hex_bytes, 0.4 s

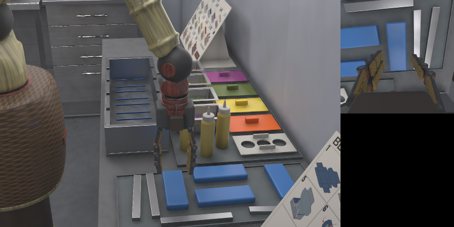R 17 663 963, 1 100 0, -100 1 -9, 66. Base. Camera 749, 0 47 88, 100 -1 0

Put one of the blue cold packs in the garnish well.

8567FCA277FC81A7E37FB800800800
